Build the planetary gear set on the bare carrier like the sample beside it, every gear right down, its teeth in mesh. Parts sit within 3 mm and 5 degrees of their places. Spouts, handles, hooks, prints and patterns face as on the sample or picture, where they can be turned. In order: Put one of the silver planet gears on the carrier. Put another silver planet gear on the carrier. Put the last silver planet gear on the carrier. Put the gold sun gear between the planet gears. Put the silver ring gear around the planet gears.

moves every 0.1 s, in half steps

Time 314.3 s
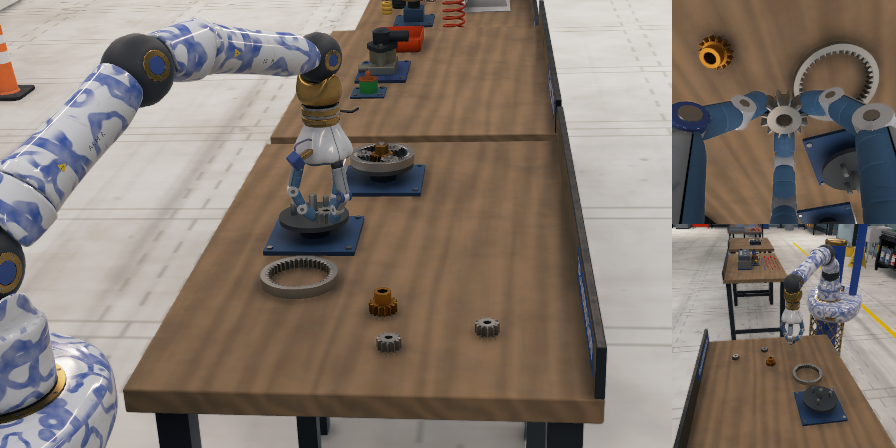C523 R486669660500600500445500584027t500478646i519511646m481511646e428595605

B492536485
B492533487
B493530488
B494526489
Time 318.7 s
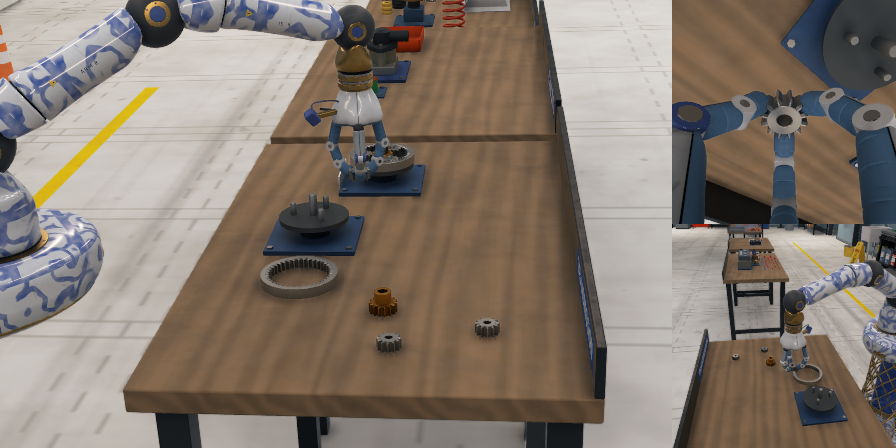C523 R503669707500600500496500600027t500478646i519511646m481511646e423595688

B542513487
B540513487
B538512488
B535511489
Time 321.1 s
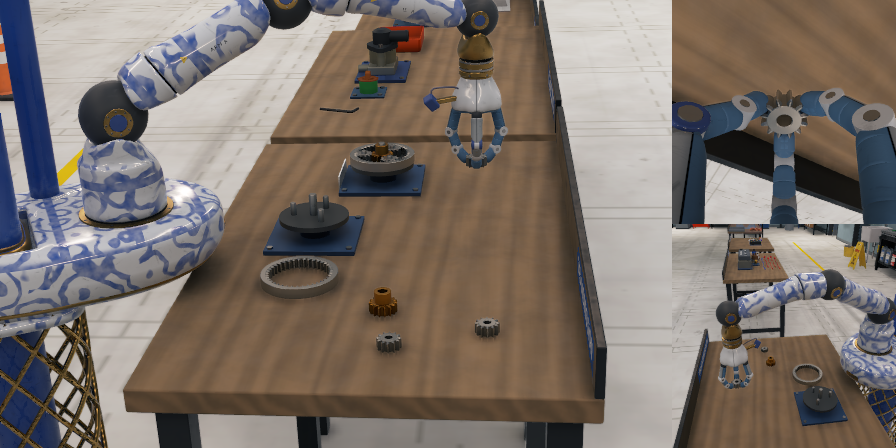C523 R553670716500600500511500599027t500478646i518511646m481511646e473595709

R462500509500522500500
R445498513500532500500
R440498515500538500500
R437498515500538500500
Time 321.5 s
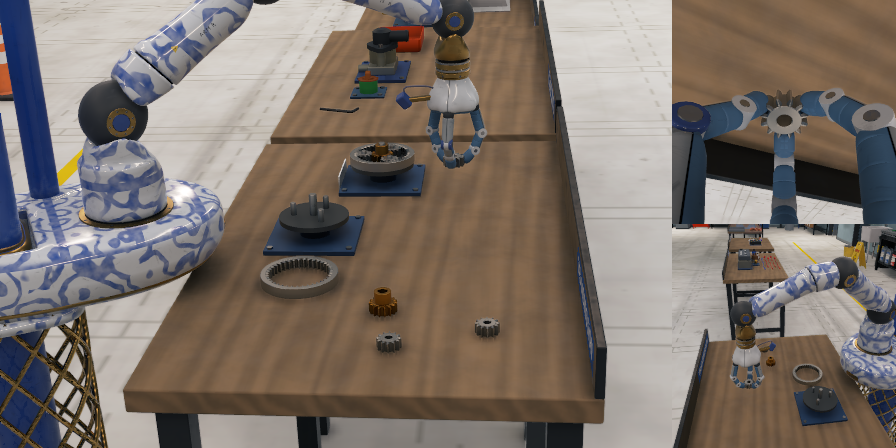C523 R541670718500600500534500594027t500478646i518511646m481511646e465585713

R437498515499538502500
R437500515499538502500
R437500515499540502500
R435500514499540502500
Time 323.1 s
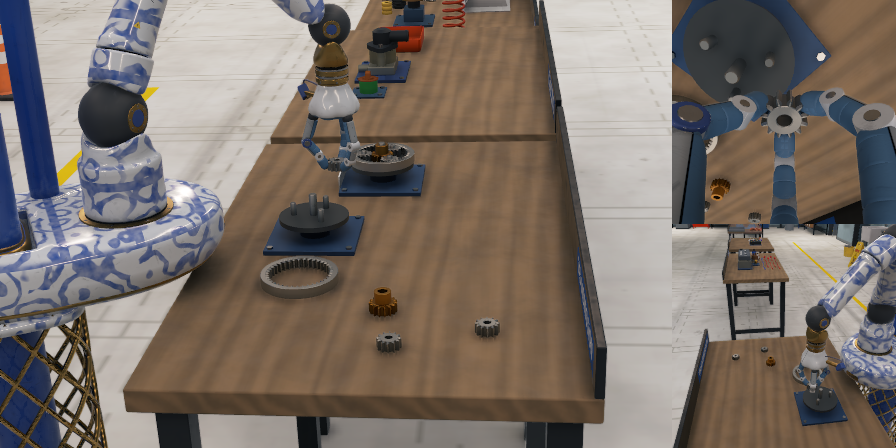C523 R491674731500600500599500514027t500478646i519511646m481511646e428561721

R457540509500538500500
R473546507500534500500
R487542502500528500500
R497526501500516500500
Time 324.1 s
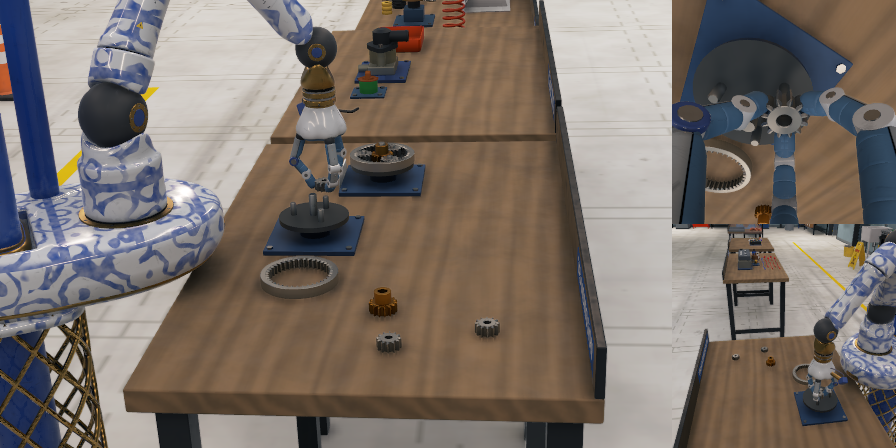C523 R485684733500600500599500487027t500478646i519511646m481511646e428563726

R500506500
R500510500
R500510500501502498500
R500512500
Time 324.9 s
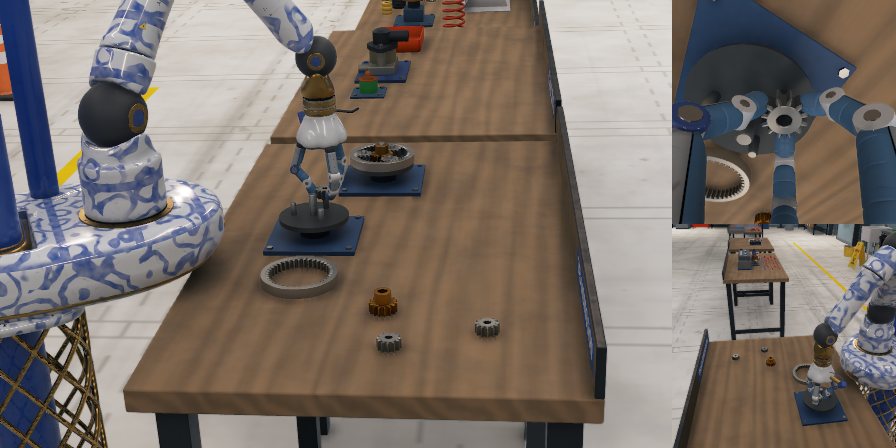C523 R485688733501600500599499486027t500478646i519511646m481511646e430565727

R500512500e505508510
R500510500
R500510500
R500510500
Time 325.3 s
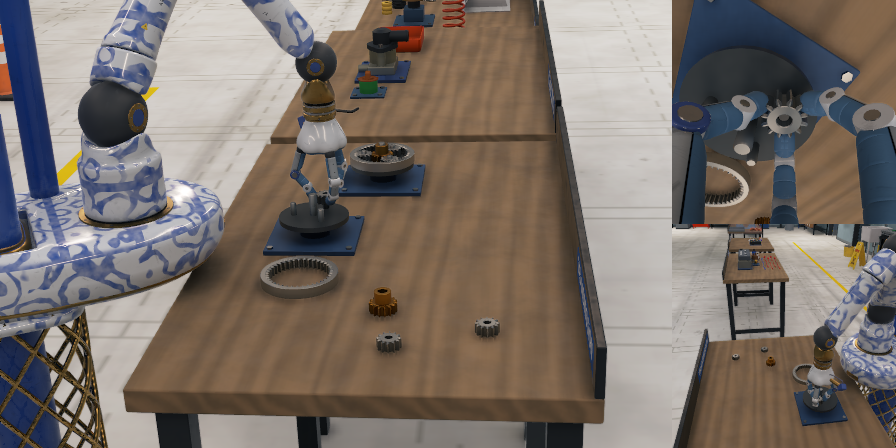C523 R485691733501600500599499486027t500478646i519511646m481511646e431566729

R500510500
R500510500
R500512500
R500512500
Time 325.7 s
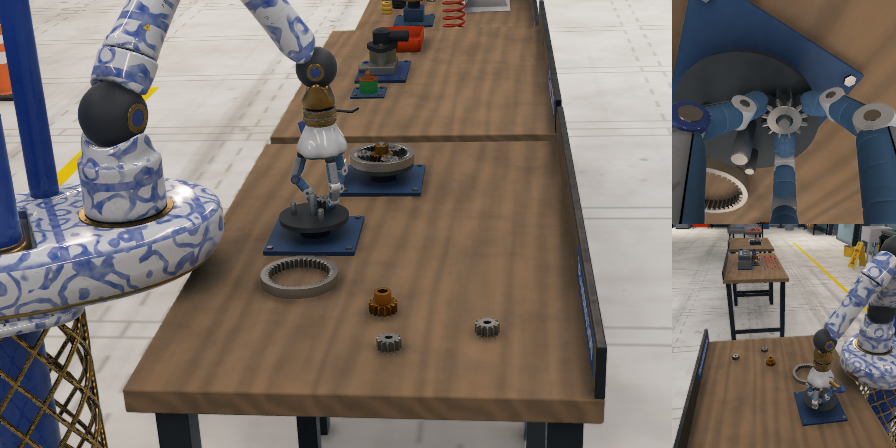C523 R485693733501600500599499486027t500478646i519511646m481511646e432567730

R500510500
hold
R500500500t500516493i475489486
hold
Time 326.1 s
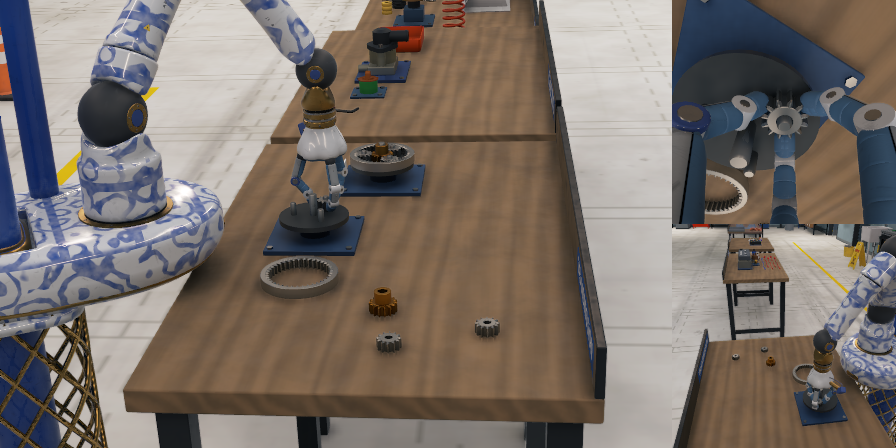C523 R485693733501600500599499486027t500479645i519511645m482511646e433568730

hold
hold
hold
hold
R500500500
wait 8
Rt500510496i484493493m516493493
Rt500502499i497499499m503499499
R500502500500498500500t500499500i501500500m499500500
Rt500499500i501501500m499500500
Rt500498500i501501500m499501500
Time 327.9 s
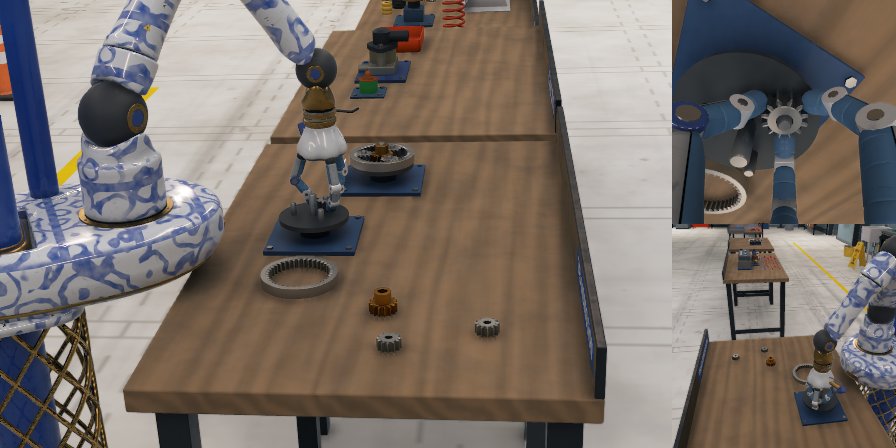C523 R485693733501600500599499487031t500477646i520512646m480512646e433568730

R500498500t500498500i502501500m499501500
R500484500t500492500i507504500m493504500
R501462498t500485501i514507500m486508500
R501434491500502500500t500485501i513507500m486508500
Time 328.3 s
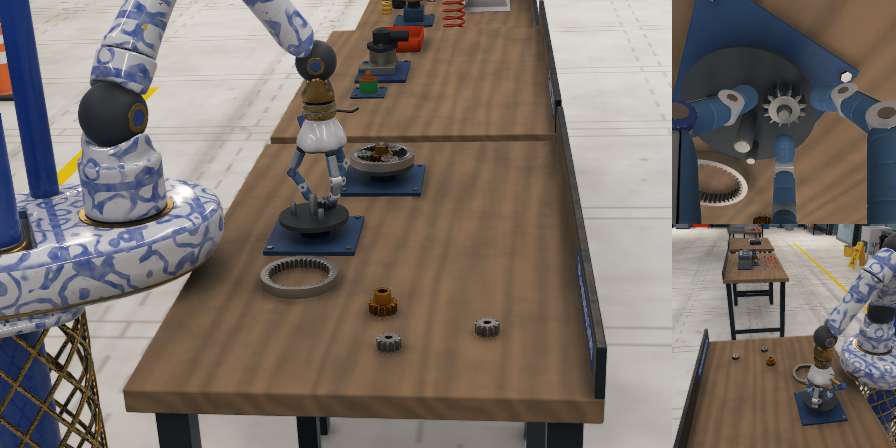C523 R485688733501600500599499487052t500466646i529517646m471517647e431566728

R505416480500504500500m491505500
R511426451499506502500t500496500
R517450422499506502500
R522480401499506502500
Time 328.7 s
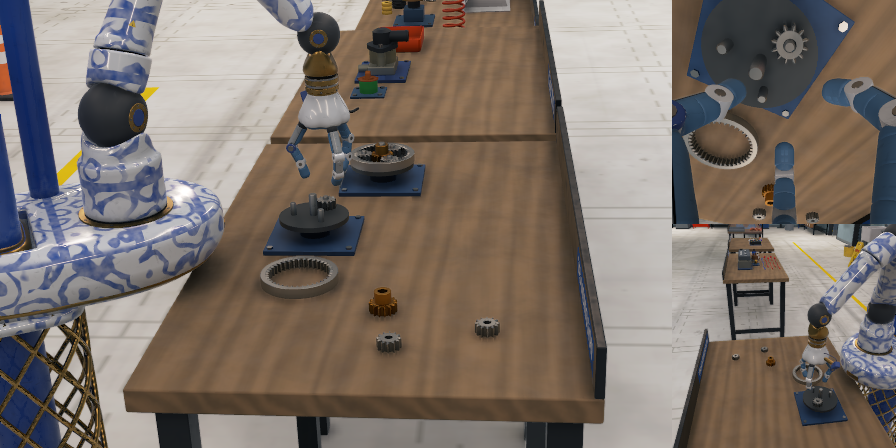C523 R487675721501600501599499483066t500459647i535521646m465521647e425559719

R522504394500506500500
R523516392500506500500
R523518392499506502500e542510481
R523516392497506501500e545514483
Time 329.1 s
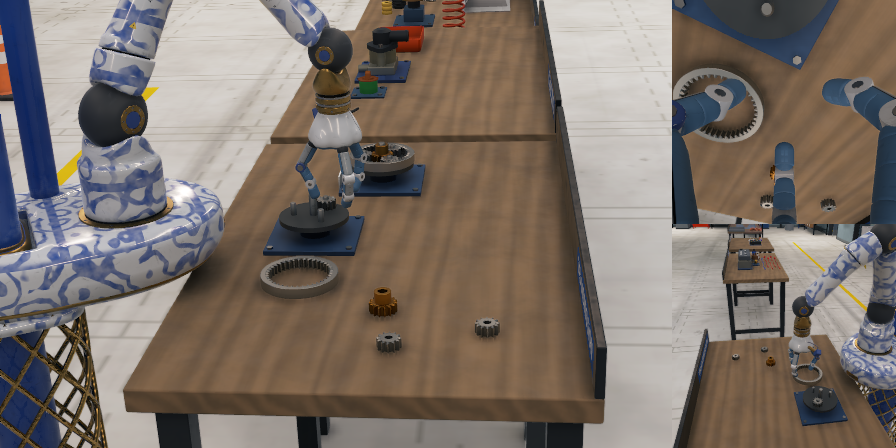C523 R492678699500600501598500479066t500459647i536521646m465521647e433559713

R522516394498506499500e547514477
R523518392498506499500
R523518392500506500500
R523518392500506500500
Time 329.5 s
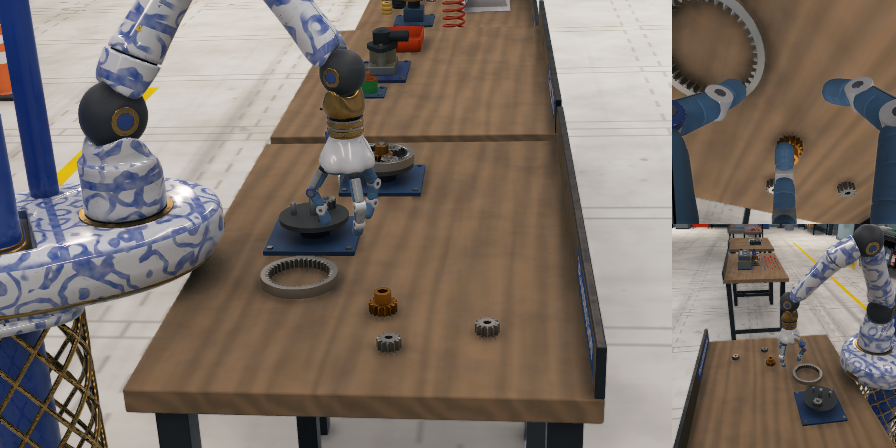C523 R496681676500600501597500475066t500459647i536521646m465521647e443563706

R522516394498506499500
R522516394498506499500
R524516395498508499500
R523518392500508500500e552536452
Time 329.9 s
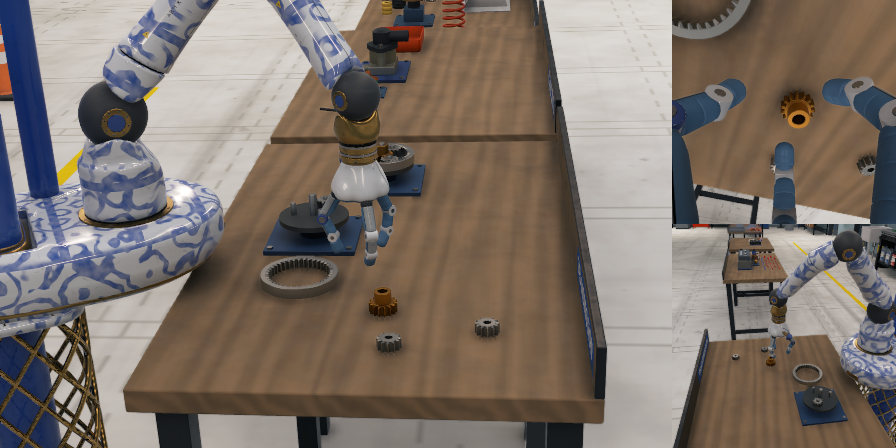C523 R501685654500600501595500470066t500459647i536521646m465521647e454568697

R523518392498506499500e549540450
R522518394498506499500e545542445
R522516394498506499500
R522516399500506500500
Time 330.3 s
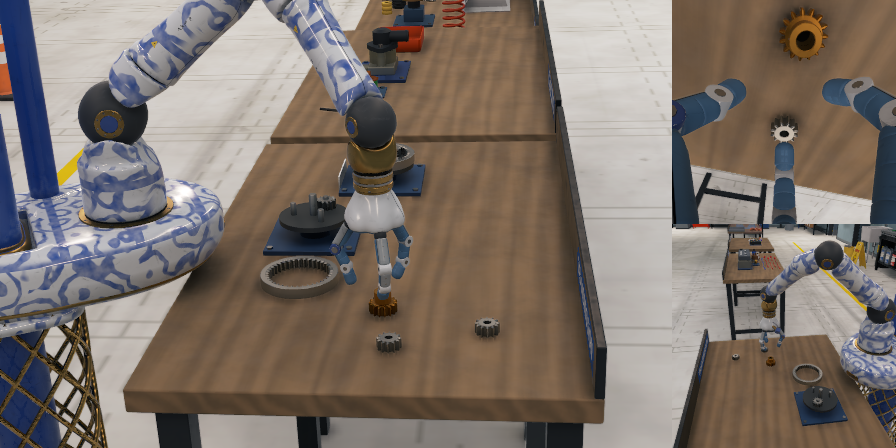C523 R506689631499600500594501466066t500459647i536521646m465521647e464577685

R520516405500506500500
R515512425
R511508448
R507502474
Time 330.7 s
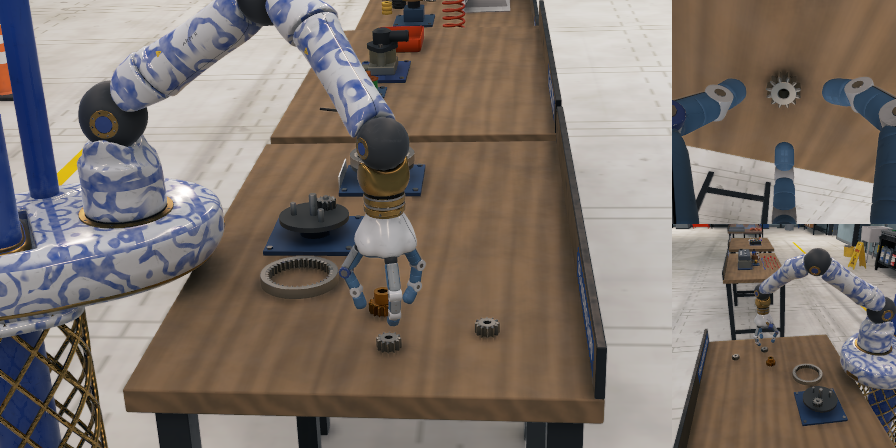C523 R508691617499600501593501464066t500459647i536521646m465521647e469585674

R502500492498502499500
hold
hold
R500514500t500503500i498499500m502498500
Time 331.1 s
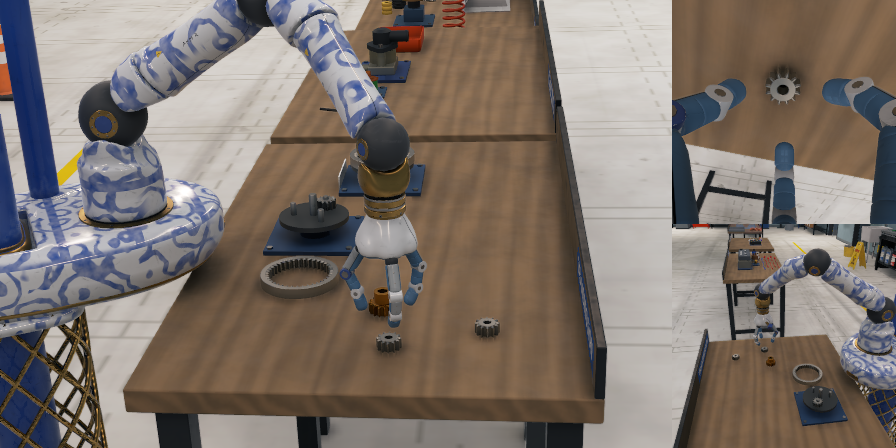C523 R508691617499600500593501463066t500459647i536521646m465521647e469585673

R499530497t500505500i496498500m504497500
R498546496t500505500
R498554499t500505500i496498500m504498500
R498548499499500497500t500505500i496498500m504498500
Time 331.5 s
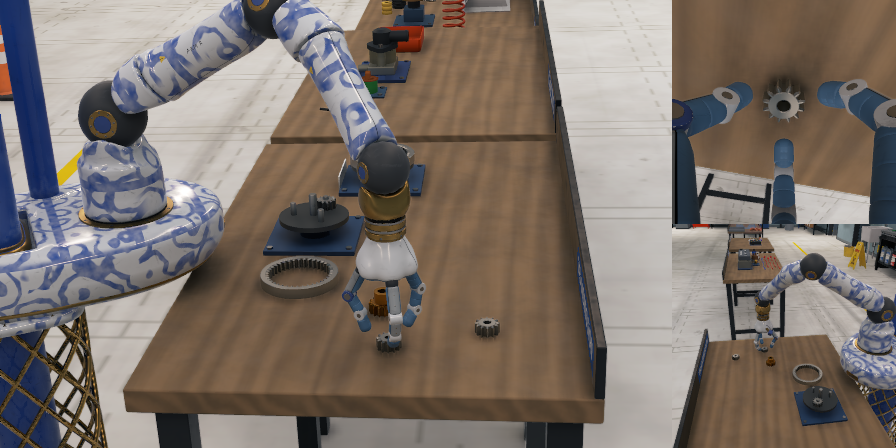C523 R508701616499600500593501463055t500465647i532518646m469518647e472590671

R498536499t500505500i496498500m504498500
R500518500t500505500i496498500m504497500
Rt500505500i496498500m504497500
Rt500505500i496498500m504498500
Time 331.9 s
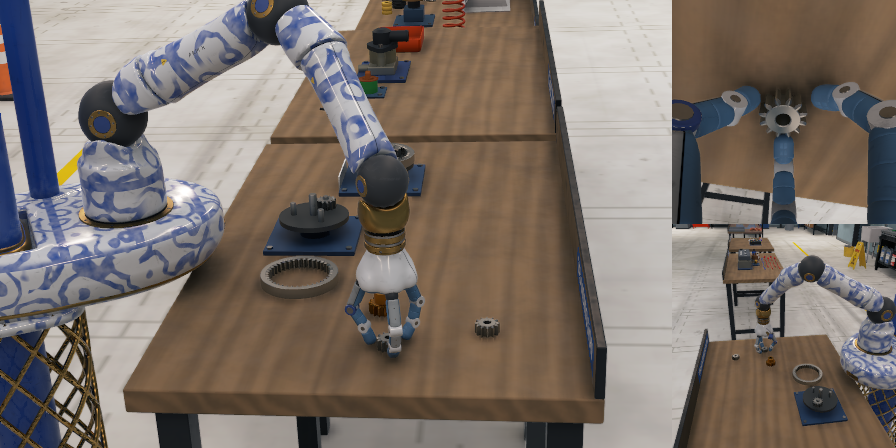C523 R508704616500600500593500463044t500472647i527516646m474515647e473592670

Rt500505500i497498500m504498500
Rt500505500i497498500m504498500
Rt500505500i497498500m504498500
Rt500505500i497498500m504498500
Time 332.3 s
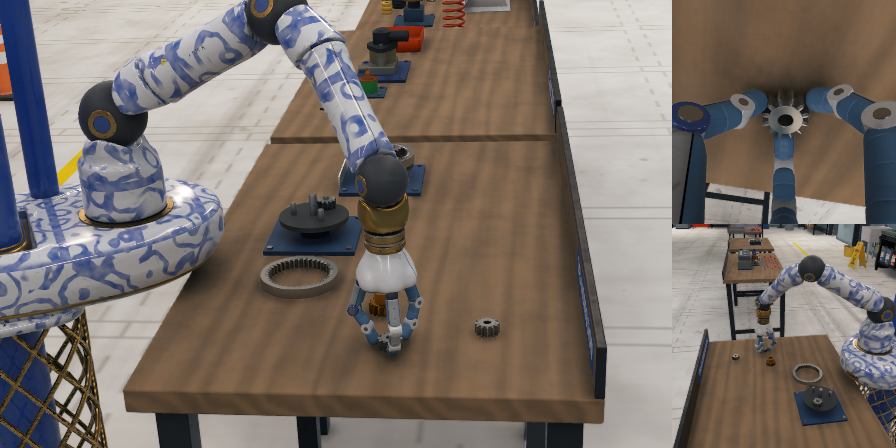C523 R508704616500600500593499463034t500477647i523514646m478513647e472592670

Rt500505500i497498500m504497500
R500498500t500499500i497498501m500499500
Rt500505498i496497499m505496498
Rt500512495i487492494m515491493
R498496499t500520490i479488488m523487487
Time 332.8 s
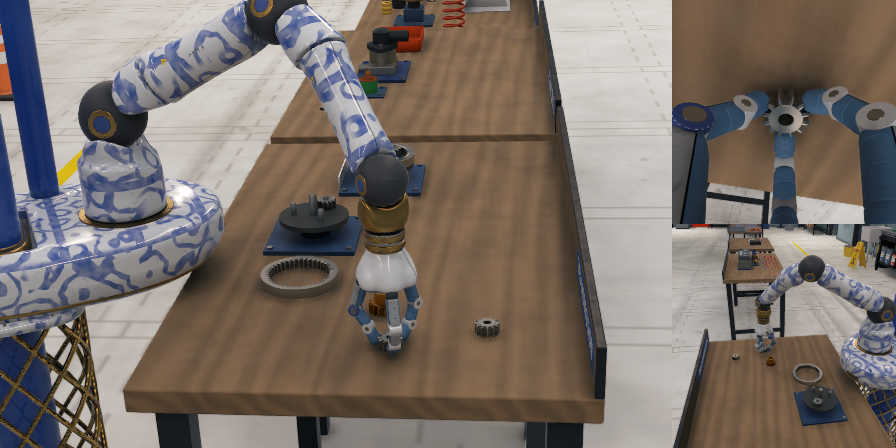C523 R508704616500600500593500463029t500479647i521512646m480512647e472592670

R499482502t500521490i478487487m524485486e498494511
R498466508500498500500t500520490
R490450529
R481440551500496500500m521485487
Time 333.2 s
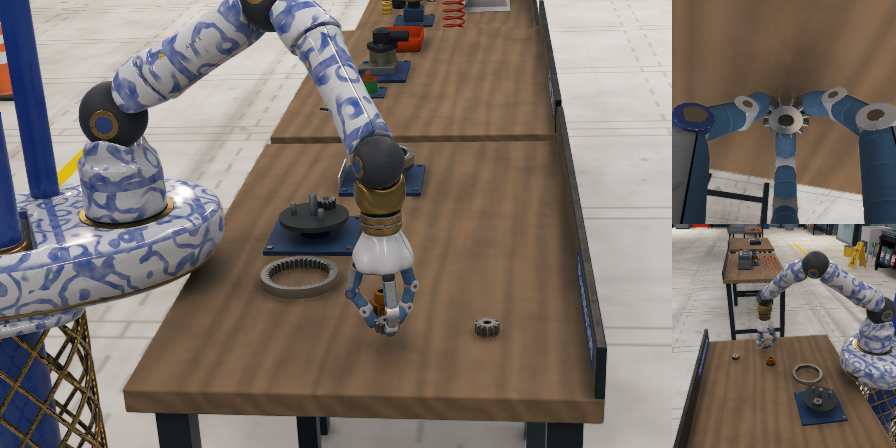C523 R507697620501600500593499464028t500480646i520512645m481513646e470587674

R472446577500494500500m521484487
R467458592501494503500
R464470598501494503500
R464476602501494503500
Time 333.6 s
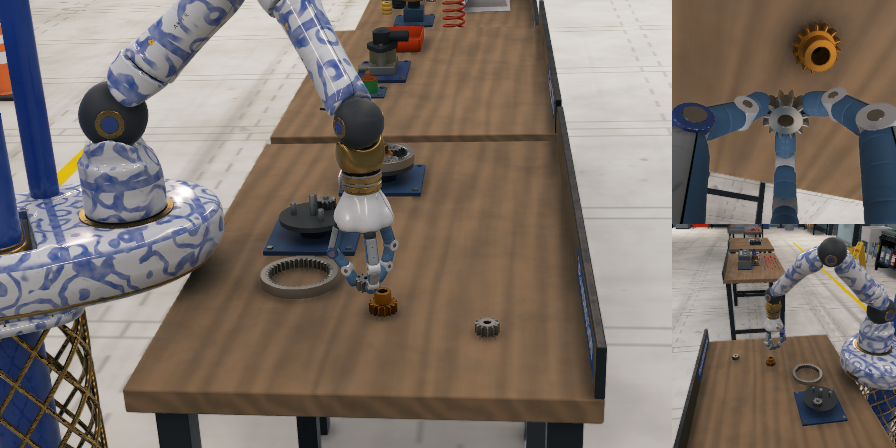C523 R500688639501600500595499468028t500480646i519512645m481512646e461575686

R464478602502494501500e452456560
R464480602500494500500i481486489
R461480603500494500500
R461480603501494503500
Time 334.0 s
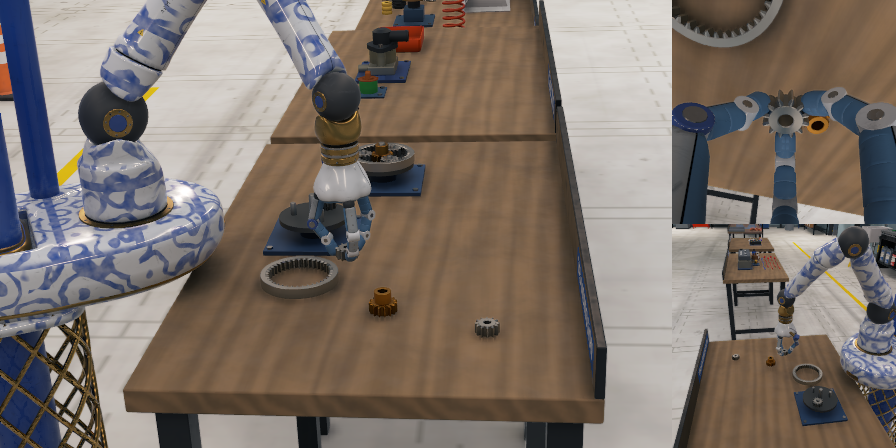C523 R493684660501600499596499472028t500480646i520512645m481512646e450565697

R464480602501494503500
R465480600502494501500
R464478602502494501500
R462478601502494501500m520483487
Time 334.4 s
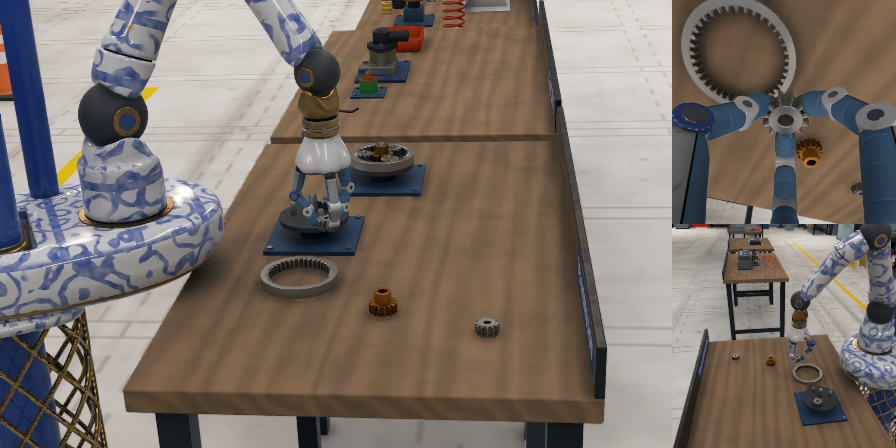C523 R485680682501600500597499476028t500480646i520512645m481512646e436559704

R464480602500494500500e438480525
R465480600500494500500
R463480604502494501500
R462482601501494503500
